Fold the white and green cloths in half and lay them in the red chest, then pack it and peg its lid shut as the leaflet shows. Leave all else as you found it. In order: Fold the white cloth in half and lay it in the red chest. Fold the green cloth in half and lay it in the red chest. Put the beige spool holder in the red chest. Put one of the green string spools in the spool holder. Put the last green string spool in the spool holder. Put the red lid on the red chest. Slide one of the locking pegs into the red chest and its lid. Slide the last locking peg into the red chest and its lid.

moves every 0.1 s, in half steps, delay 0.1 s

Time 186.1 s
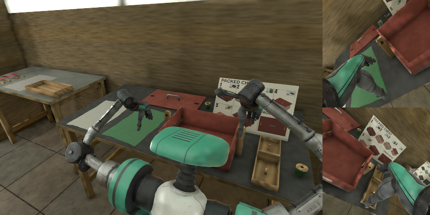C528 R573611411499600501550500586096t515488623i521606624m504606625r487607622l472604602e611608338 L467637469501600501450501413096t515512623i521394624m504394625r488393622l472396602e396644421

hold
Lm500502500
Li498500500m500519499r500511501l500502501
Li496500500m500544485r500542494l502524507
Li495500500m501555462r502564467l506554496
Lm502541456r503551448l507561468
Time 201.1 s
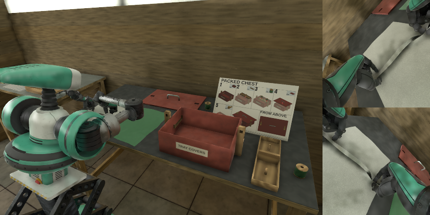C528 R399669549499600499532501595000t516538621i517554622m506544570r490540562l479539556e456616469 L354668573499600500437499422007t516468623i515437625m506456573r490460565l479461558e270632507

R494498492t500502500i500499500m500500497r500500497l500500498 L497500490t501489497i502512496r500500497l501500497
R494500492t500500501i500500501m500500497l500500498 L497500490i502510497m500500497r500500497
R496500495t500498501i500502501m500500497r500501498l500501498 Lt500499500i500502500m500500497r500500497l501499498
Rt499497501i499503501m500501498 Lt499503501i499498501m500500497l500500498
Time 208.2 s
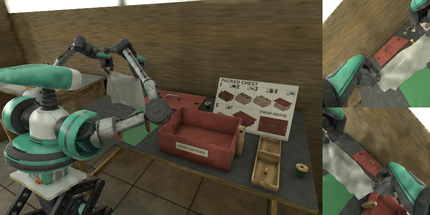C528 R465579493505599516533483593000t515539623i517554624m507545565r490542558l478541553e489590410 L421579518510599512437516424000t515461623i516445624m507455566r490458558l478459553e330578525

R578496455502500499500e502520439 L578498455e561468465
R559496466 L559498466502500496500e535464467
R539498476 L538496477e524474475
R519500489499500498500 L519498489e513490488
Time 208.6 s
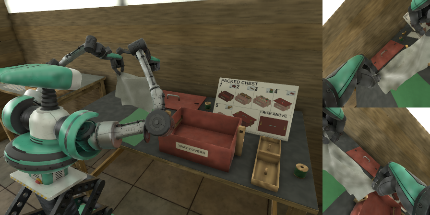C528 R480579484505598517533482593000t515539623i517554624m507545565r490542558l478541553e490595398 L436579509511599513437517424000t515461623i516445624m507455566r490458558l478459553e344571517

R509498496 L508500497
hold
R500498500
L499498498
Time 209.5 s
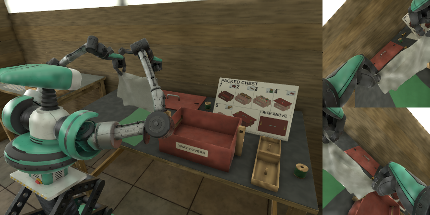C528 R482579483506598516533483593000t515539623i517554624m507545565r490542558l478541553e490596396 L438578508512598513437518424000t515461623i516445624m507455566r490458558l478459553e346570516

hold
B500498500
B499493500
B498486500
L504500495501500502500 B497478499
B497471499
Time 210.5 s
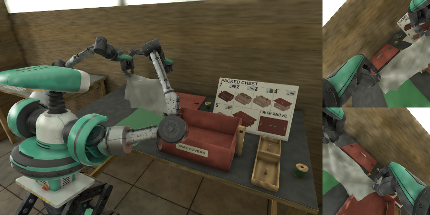C528 R496579473506599516533483593000t515539623i517554624m507545565r490542558l478541553e504595386 L452579498511598513437517424000t515461623i516445624m507455566r490458558l478459553e360570506

L503498498 B493447498
B493444498
B493443498
B493444498
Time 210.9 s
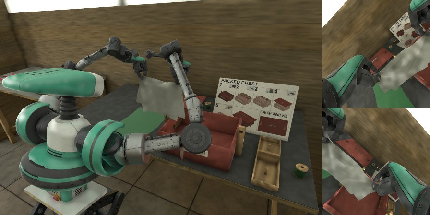C528 R515579459506598516534483593000t515539623i517554624m507545565r490542558l478541553e522595372 L471579484511598513436517425000t515461623i516445624m507455566r490458558l478459553e379570492

B493445498
B494447498
B494450498
B494454498
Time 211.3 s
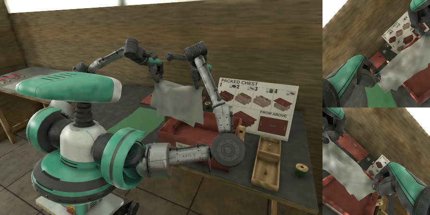C528 R534579444506598516534483592000t515539623i517554624m507545565r490542558l478541553e541595357 L491578469511598513436518425000t515461623i516445624m507455566r490458558l478459553e399570478

B495459499
B496465499
B497472499
B497478499
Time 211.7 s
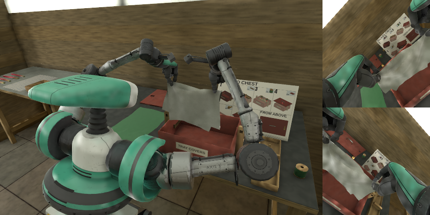C528 R549579432506598516535483592000t515539623i517554624m507545565r490542558l478541553e555595346 L506578458511598513436518425000t515461623i516445624m507455566r490458558l478459553e414570468

B498486500
B499493500
hold
hold
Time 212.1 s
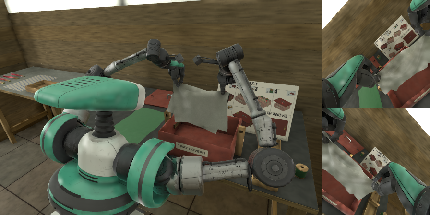C528 R555579428506598516535483592000t515539623i517554624m507545565r490542558l478541553e561595342 L512578454511598513436518426000t515461623i516445624m507455566r490458558l478459553e419570464

hold
hold
hold
hold
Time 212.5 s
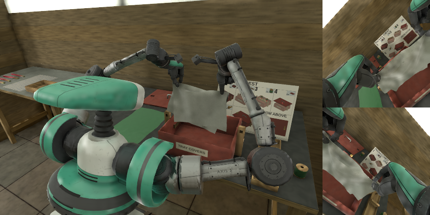C528 R554579429506598516535483592000t515539623i517554624m507545565r490542558l478541553e561595342 L511578454511598513436518426000t515461623i516445624m507455566r490458558l478459553e419570464

hold
hold
hold
hold
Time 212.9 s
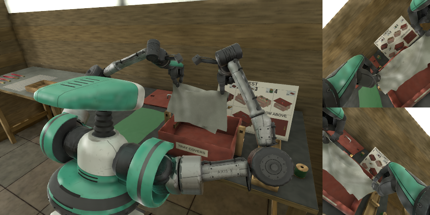C528 R554579429506598516535483592000t515539623i517554624m507545565r490542558l478541553e561595342 L511578454511598513436518426000t515461623i516445624m507455566r490458558l478459553e419570464

hold
hold
hold
hold
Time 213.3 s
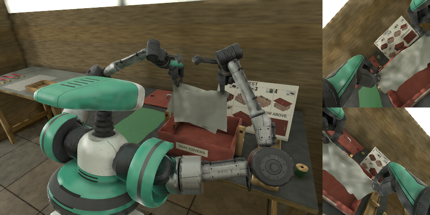C528 R554579429506598516535483592000t515539623i517554624m507545565r490542558l478541553e561595342 L511578454511598513436518426000t515461623i516445624m507455566r490458558l478459553e419570464

hold
R490522493500498500500 L487522490500498500500e480492503
R479548485500496500500 L475550479500496500500e467494509
R475570483500496500500 L471570477500496500500e473510517
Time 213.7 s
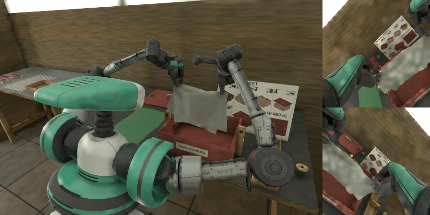C528 R554580428506598516534483592000t515539623i517554624m507545565r490542558l478541553e560596340 L511580454511598513436517425000t515461623i516445624m507455566r490458558l478459553e418569464

R479578485500496500500 L477578482500496500500e484524522
R490586493 L488586491e491528522
R498588497 L495590496
R499590498 L499590498
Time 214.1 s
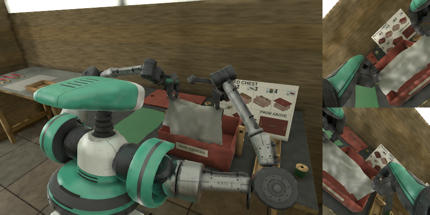C528 R550597426506598516532482593000t515539623i517554624m507545565r490542558l478541553e558603329 L506597450512598514438518424000t515461623i516445624m507455566r490458558l478459553e414573468

R500588500 L500588500498500501500
R504578509 L504578509
R510570520 L509570518
R515560531 L515560531
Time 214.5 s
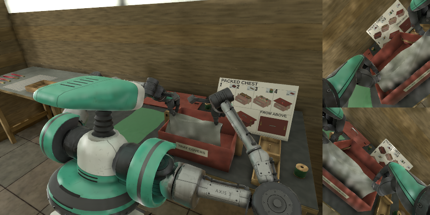C528 R550615426506599516532483593000t515539623i517554624m507545565r490542558l478541553e555606320 L506615451511598513438517423000t515461623i516445624m507455566r490458558l478459553e414581472

R520552537 L520552537
R522546541 L522548541
R522546541 L522548541
R522546541 L521546542
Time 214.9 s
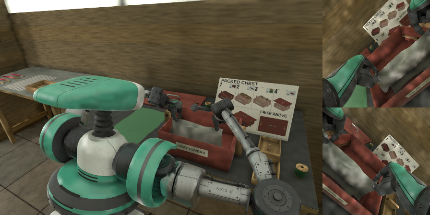C528 R554627434506599516532483593000t515539623i517554624m507545565r490542558l478541553e556607323 L510627458511599513438517423000t515461623i516445624m507455566r490458558l478459553e415588474

R522548541 L521546542
R521548542 L522548543
R521546542 L522548541
R522546541501500502500 L522546541
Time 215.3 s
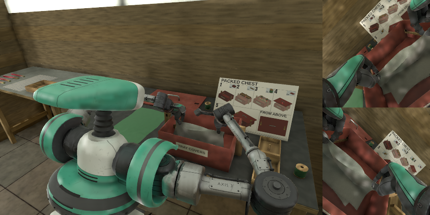C528 R559637443506599516532483593000t515539623i517554624m507545565r490542558l478541553e559609329 L515637467511599513438517423000t515461623i516445624m507455566r490458558l478459553e416594476

R522546541 L522546541
R522546541 L522548541e510520500
R522548541e508506534 L522546541
R522546541 L521546539
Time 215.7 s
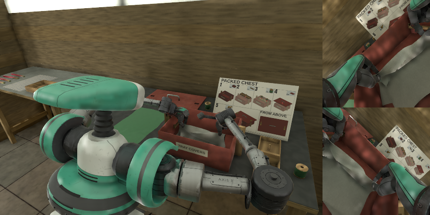C528 R564647452505599516532483593000t515539623i517554624m507545565r490542558l478541553e561611337 L520647476511599513438517423000t515461623i516445624m507455566r490458558l478459553e418599476

R521544542 L520546540
R520548540 L521548542
R521546539 L522546541
R521540535 L519540533
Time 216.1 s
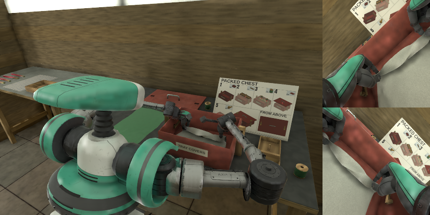C528 R569658460505599516532483593000t515539623i517554624m507545565r490542558l478541553e562613345 L525658485511599513438517423000t515461623i516445624m507455566r490458558l478459553e421605476

R515532527 L515530527
R508516514 L508516514
hold
R500498500502500499500
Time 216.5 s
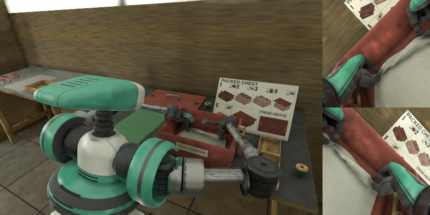C528 R572665466505599516532483593000t515539623i517554624m507545565r490542558l478541553e563616351 L529664491511599513438517423000t515461623i516445624m507455566r490458558l478459553e423609475

hold
hold
hold
Rt500499500i500502500m500500502r500500502l501500501 Lt500501500i500499500m500500502r500500502l501500502
Rt500494501i499507501m500499504r500499505l501498503 Lt500506501i499494501m500501504r500500504l500500503
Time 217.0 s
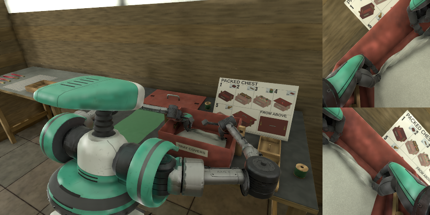C528 R572664466506598517532483593000t515538623i517554624m507545565r490542558l478541553e563616351 L528664491511599513438517423000t515461623i516445624m507455566r490458558l478459553e423609475

Rt500492501i499509501m499499508r500499503l500499503 Lt500509501i499492501m500503506r500501504l500502505
Rt500493501r500500502 Li499493501m500502505l500501504
Ri499504501m500500505r500500502l500500502 Lr500500502l501501503
R500498503 L501498504m499499502r500500502
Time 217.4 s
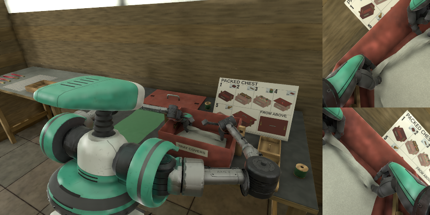C528 R572664466506598517532483593007t515531624i516562625m506543573r490541562l478540556e563616351 L528664491511599513438517423005t515468624i515438625m507458572r490459563l478461558e423609475

R505494514r500500502 L506494515r500500502
R511484522r500500502l501500502 L513484520e509488496
R509462516 L509464516m500499501r500501501
R504442505 L502442503r500501501
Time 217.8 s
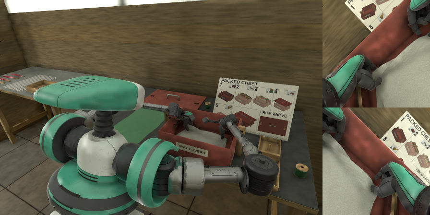C528 R574662469506598516532483593008t515530624i515564626m507544575r490541565l479539559e563616353 L530662494511599513438517423008t515470624i515437625m506457574r490459565l479461559e424608474

R496426495r500499501 L496426495
R492418486e501472492 L493418488r500500501
R490408480 L489408481
R488402477 L487402475e490452497
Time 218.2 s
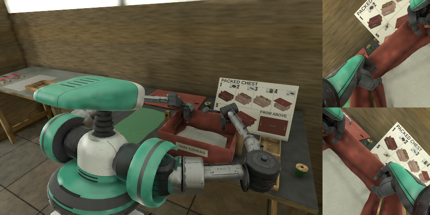C528 R573646468506598517532482593008t515530624i515563626m507544575r490540566l479539559e563612353 L529646492511598513438517423008t515470624i515437625m506456574r490460566l479461559e423602475

R487406475 L487406475501500502500e491452494
R488418477 L489418478e494456492
R493440483 L492438486
R494462489 L494460489
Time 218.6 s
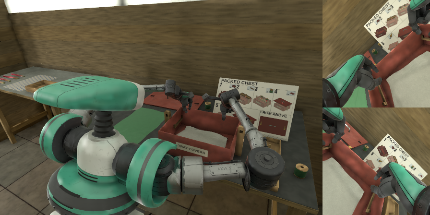C528 R570628463506598517532482593008t515530624i515563626m507544575r490540566l479539559e563607350 L527628487511598514438518424008t515470624i515437625m506456574r490460566l479461559e421593474

R496478495 L498480494
R499490498 L499490498
hold
hold
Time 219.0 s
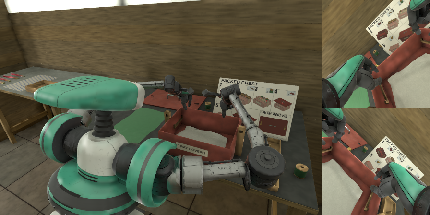C528 R570624462506598517532482593008t515530624i515563626m507544575r490540566l479539559e563606350 L526624486511599514438517423008t515470624i515437625m506456574r490460566l479461559e421590473

R473512497496500501500i501498500 L485476506t500502500i500498500
R445526493492502503500t500504500i501494500 L467456517t500507500i500493500
R423538490486504508500 L439460532498502501500t500513500i500487500
R413544490478506514500i501494500 L419482542495502504500t500516500i500484500e424498521
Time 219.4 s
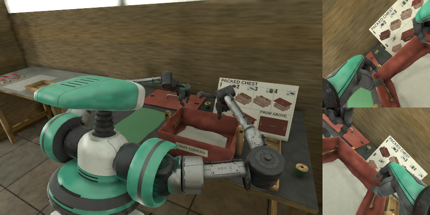C528 R563628461504599513533487593005t515532624i516560626m507544575r490540566l479539559e563606351 L522618489511598514438517424014t515474624i516433625m506456574r490460566l479461559e418589474

R408546491475506516500t500503501i501494500e500498537 L410504549t500518500i500482500e411510521
R408546491473506517500t499503501i500494500e497492540 L410520549495502504500e411518521
R410544489476506518500t499504500i500494499e496496542 L410528547495502504500e412522513
R409548488474506519500t500506499i500496499 L410534544495502504500e414526509
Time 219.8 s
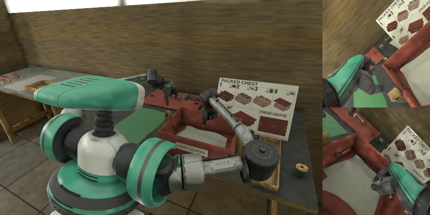C528 R543638458492600495538508592000t515536625i516553626m507544575r490540566l479539559e563606357 L503620499509599511436514424043t515492624i515413625m506456574r490460566l479461559e400590478

R409548488474506519500t500507500 L413536544e418530503
R410546489476506518500t500505500 L414538546497500502500e420524497
R416546490479506518500t501506498i501494498m500500499 L414540546495502504500
R423542490480506517500i501494498m500500497r500500497l500500498 L415542543495502504500
